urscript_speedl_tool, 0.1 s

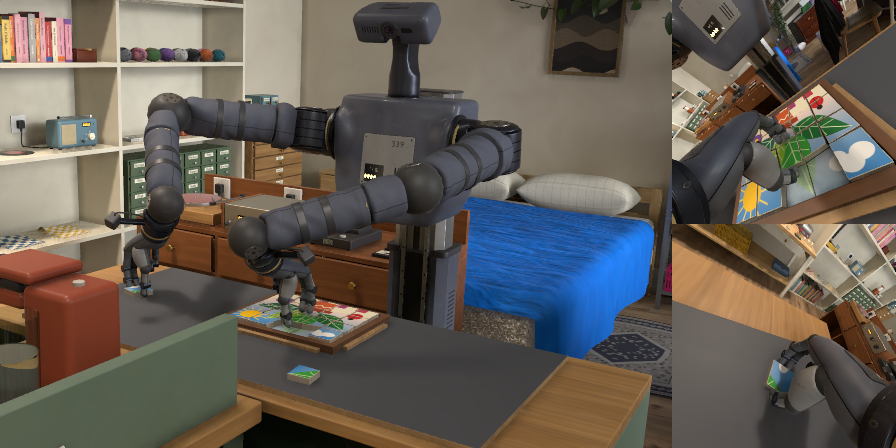R -398 515 1654, 0 100 0, -59 0 80, 40, tips 15 19 124, 24 74 126, 7 74 125, -10 40 66, -21 39 59. L -57 501 1474, 9 98 16, -47 19 -86, 45, tips 15 -18 124, 24 -78 125, 7 -78 125, -10 -43 56, -22 -42 51. Base. Camera 540, 1 22 98, 100 -3 0

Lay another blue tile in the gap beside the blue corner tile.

speedl(in_tool([-0.003, -0.001, -0.004, 0.00, 0.00, 0.00]), a=5) # right
rq_move(189) # right
set_thumb([0.000, 0.015, -0.005]) # right
set_index([0.000, 0.000, 0.000]) # right
set_middle([0.000, 0.000, 0.000]) # right
set_ring([0.000, 0.000, -0.009]) # right
set_little([-0.002, -0.003, 0.010]) # right
speedl(in_tool([0.000, -0.008, -0.041, 0.00, 0.00, 0.00]), a=5) # left
rq_move(105) # left
set_thumb([0.000, 0.020, 0.000]) # left
set_index([0.000, -0.012, 0.000]) # left
set_middle([0.000, -0.012, 0.000]) # left
set_ring([0.001, 0.016, 0.017]) # left
set_little([0.001, 0.015, 0.030]) # left
set_base([0.000, 0.000, 0.00])
